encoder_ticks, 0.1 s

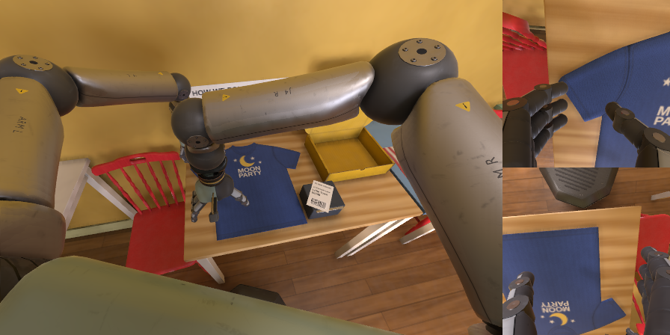R joints 104 -13 -100 97 -75 12 89, 358 154 184, -1 1 -100, -38 93 1, 126, tips 0 -76 145, 23 74 147, 0 74 147, -23 74 147. L joints 100 39 -125 76 -63 14 -120, 606 339 86, 0 -1 -100, 37 -93 1, 46, tips 0 33 145, 23 -31 147, 0 -31 147, -23 -31 147. Torso joints 745. Base. Head 11 52. Camera 130 18 685, 60 12 -79, 20 -98 0
3237,1898,913,3152,1198,2188,3056,126,0,-76,145,23,74,147,0,74,147,-23,74,147,3182,2489,629,2915,1326,2208,684,46,0,33,145,23,-31,147,0,-31,147,-23,-31,147,745,0,0,2048,2178,2636

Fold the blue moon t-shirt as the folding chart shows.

3253,1892,885,3157,1234,2198,3067,120,0,-68,145,23,67,147,0,67,147,-23,67,147,3180,2488,628,2912,1328,2208,684,46,0,33,145,23,-31,147,0,-31,147,-23,-31,147,744,0,0,2048,2177,2636
